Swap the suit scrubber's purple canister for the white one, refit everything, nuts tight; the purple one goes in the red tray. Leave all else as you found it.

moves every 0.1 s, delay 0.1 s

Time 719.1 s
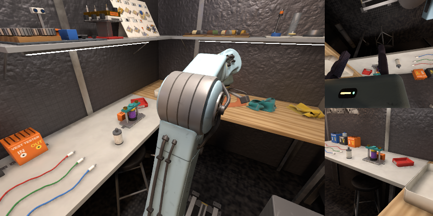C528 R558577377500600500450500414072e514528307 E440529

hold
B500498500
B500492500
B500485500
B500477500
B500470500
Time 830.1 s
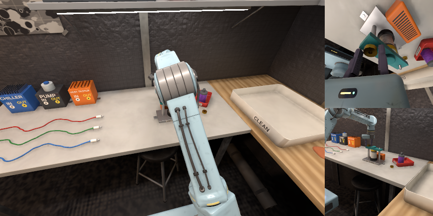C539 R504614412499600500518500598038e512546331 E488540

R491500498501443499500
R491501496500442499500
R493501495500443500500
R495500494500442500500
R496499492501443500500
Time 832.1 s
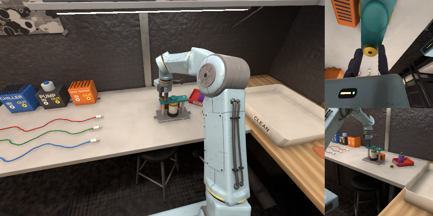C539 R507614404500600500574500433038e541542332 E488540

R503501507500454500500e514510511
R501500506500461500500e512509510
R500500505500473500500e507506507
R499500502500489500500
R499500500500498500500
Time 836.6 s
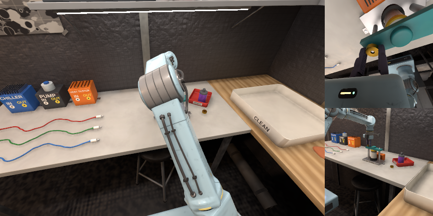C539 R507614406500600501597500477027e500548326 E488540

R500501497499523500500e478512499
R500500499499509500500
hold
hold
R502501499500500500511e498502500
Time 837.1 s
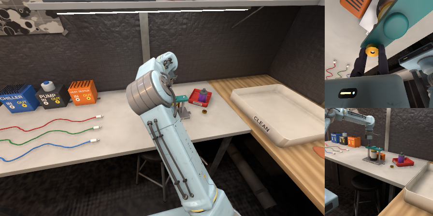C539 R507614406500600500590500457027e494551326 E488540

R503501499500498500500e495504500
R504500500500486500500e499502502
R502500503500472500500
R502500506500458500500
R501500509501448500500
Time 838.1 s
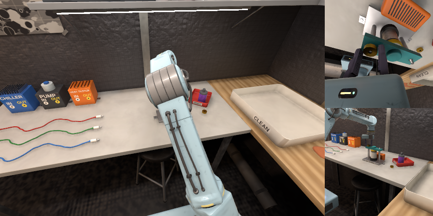C539 R506614411500600500549500587038e507548330 E488540

R492499502501443501500
R492500500501442500500
R491500498501442499500
R491500496500443500500
R492500495500443500500
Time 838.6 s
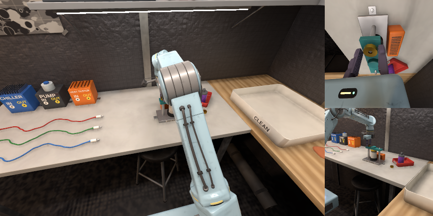C539 R501614411500600500444500583038e514546332 E488540

R494500494501442500500
R495500492501442500500
R498500491501444500500
R500500491500444500500
R502499491500444500500
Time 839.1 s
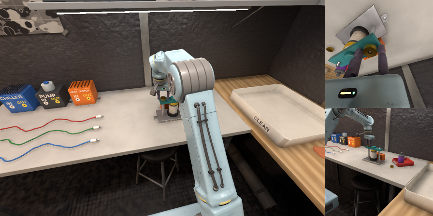C539 R499614407500600500401500489038e521543330 E488540

R503500492501445500500
R504501493501447500500
R505500494501447500500
R507500495500448500500
R508500497500448500500
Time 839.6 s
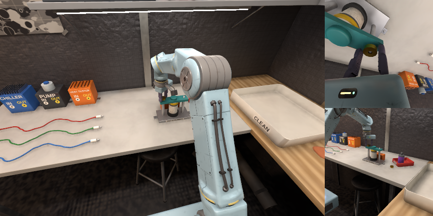C539 R502614403500600500458500409038e529540329 E488540

R508501499501448500500
R508500500501449500500
R508499501500449500500
R507500503500450500500
R507501505501451500500
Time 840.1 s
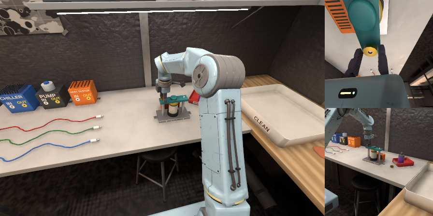C539 R506614403500600500552500415038e536541330 E488540

R506500506501450500500
R505500507500449500500
R502500506500454500500
R500500506500462500500e511508509
R499500504500474500500e510507508
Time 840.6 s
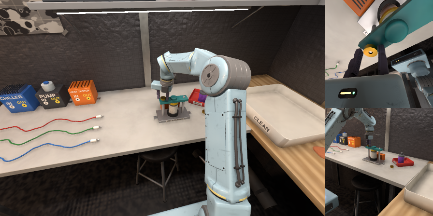C539 R508614407500600500599500486038e543544335 E488540

R500501502500488500500
hold
hold
hold
R499500500500500500462
R498500500
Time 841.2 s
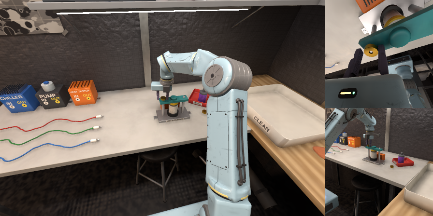C539 R508614407500600500600500496035e544545336 E488540

hold
R499500500500502500500
R499500499500513500500
R499500497500527500500
R498500496500539500500
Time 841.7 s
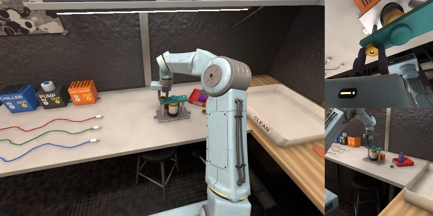C539 R507614406500600500597500476028e543544335 E488540

R497500495499546500500
R496500496499549500500
R495500496500552500500
R494500497500552500500
R493500498500552500500
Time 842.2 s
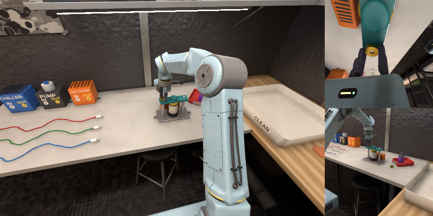C539 R505614404500600500537500407028e536541331 E488540

R493500500499551500500
R493500501499552500500
R494500502499553500500
R494500503499553500500
R495500504499553500500
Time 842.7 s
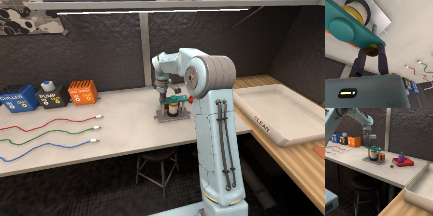C539 R502614404500600500443500418028e529541330 E488540

R496500505499554500500
R497500506499555501500
R498500506499554501500
R499500507499555501500
R501500507499555500500
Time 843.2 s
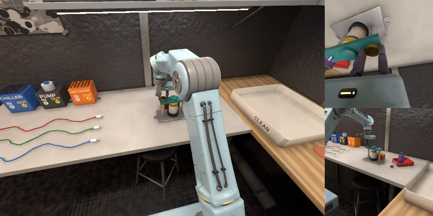C539 R500614407500600500400500508028e521543330 E488540

R502500506499556500500
R504500506500557500500
R505500505499557500500
R506500503499557500500
R506500502499556500500
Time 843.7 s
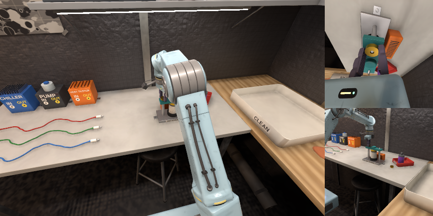C539 R502614410500600500461500592028e514545331 E488540

R506500501499549500500
R505500500499540500500
R504500499499532500500
R503500499499526500500
R502500499499524500500
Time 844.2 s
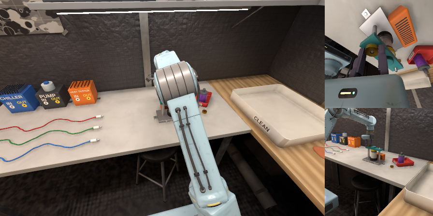C539 R505614411500600501533499595028e510546330 E488540

R502500499499523500500
R502500498499524500500
R502500498499524501500
R502500498499523501500
R501500498499524500500
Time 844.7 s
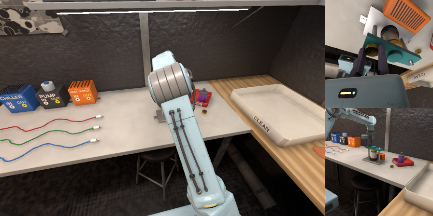C539 R506614410500600501570500571029e506547329 E488540

R501500497499524500500
R502500497499523500500
R501500497500519500500
R500500499500512500500
R500500499500508500500
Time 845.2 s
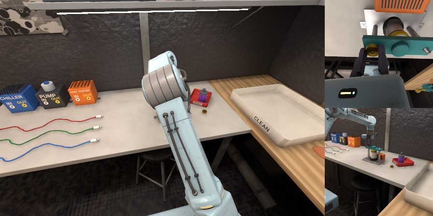C539 R507614409500600500591500541027e503548328 E488540

R501500499500508500500
R501500499500509501500
R501500499499509501500
R501500499499509500500
R500500500500499500500
